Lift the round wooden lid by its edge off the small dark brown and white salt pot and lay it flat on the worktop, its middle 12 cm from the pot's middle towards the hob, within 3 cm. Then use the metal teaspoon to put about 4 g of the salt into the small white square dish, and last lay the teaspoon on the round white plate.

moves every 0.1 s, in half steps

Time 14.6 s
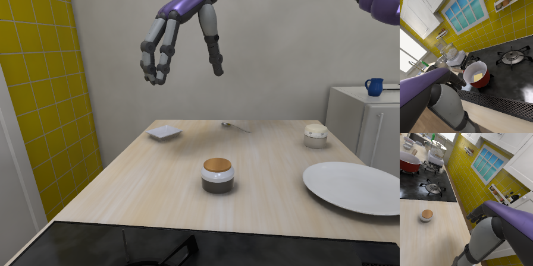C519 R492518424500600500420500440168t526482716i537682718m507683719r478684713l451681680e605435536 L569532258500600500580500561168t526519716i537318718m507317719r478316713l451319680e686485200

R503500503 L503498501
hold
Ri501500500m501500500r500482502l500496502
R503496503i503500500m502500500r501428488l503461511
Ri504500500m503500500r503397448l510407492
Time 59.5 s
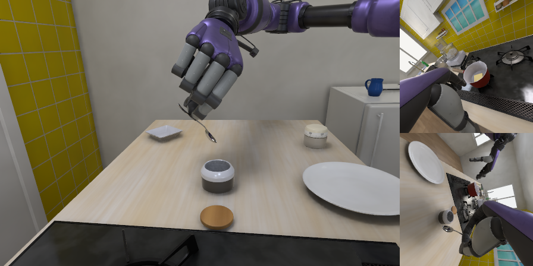C519 R493540389446583483520493402000t529570696i532591698m512577620r482572608l462570597e588478537 L569532258500600500580500561168t526519716i537318718m507317719r478316713l451319680e686485200

R497496484496506502500
R499496483496506502500
R499498483498504501500
R499496483496504502500
R497494484496506502500
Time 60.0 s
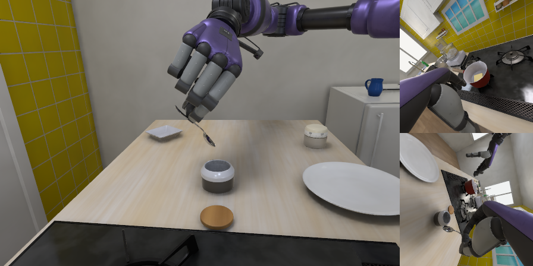C519 R491540384445582484515490402000t529570696i532591698m512577620r482572608l462570597e585481535 L569532258500600500580500561168t526519716i537318718m507317719r478316713l451319680e686485200

R500494485
R500494485498504501500
R500494485496504502500
R500494485496504502500
R500492485
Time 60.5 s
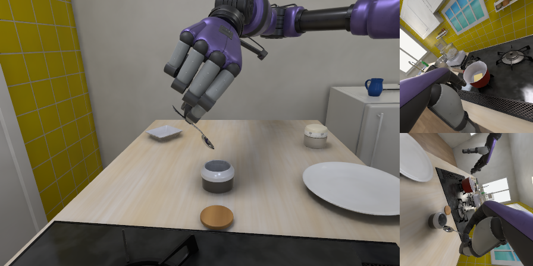C519 R490539380444582485510488401000t529570696i532591698m512577620r482572608l462570597e581483532 L569532258500600500580500561168t526519716i537318718m507317719r478316713l451319680e686485200

R502492486498502501500
R502492486496502502500
R501492488496502502500
R502492490e469512475
R500492491498502501500e469512475
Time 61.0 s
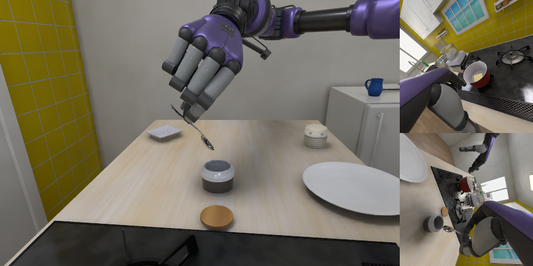C519 R490537376444581484508487401000t529570696i532591698m512577620r482572608l462570597e579484530 L569532258500600500580500561168t526519716i537318718m507317719r478316713l451319680e686485200

R500492491
R503496492
R501496493498500501500e472514477
R502494495498502501500
R503494497
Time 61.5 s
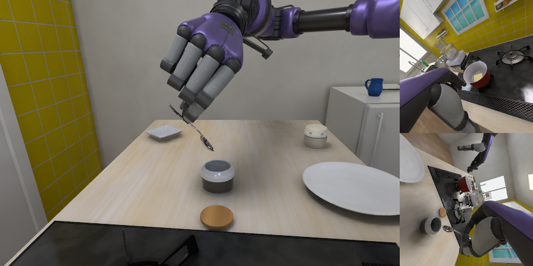C519 R490536373443581484507486401000t529570696i532591698m512577620r482572608l462570597e577484529 L569532258500600500580500561168t526519716i537318718m507317719r478316713l451319680e687485200

R503494497
hold
R501496502498500501500
R503496501
hold
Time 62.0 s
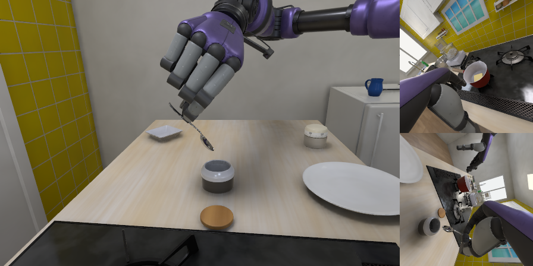C519 R490536372443581484507485401000t529570696i532591698m512577620r482572608l462570597e577484529 L569532258500600500580500561168t526519716i537318718m507317719r478316713l451319680e687485200

Re474508477
hold
hold
R505506502504508500500
R508512499506516499500
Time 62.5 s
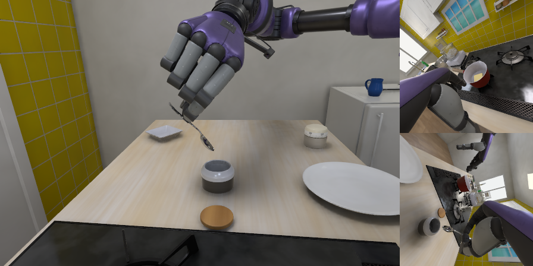C519 R490536373443581486505486401000t529570696i532591698m512577620r482572608l462570597e577484528 L569532258500600500580500561168t526519716i537318718m507317719r478316713l451319680e687485200

R509516496509520500500
R512516497509518505500
R520526500507512516500
R530536504507506525500
R530546508504502524500
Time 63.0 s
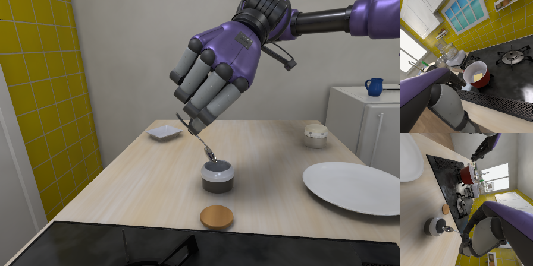C519 R493543373435576500491492401000t529570696i532591698m512577620r482572608l462570597e574486525 L569532258500600500580500561168t526519716i537318718m507317719r478316713l451319680e687485200

R520552511501500517500
R510550513501498508500
R506536513
R500520509500498491500
R494510505499500478500
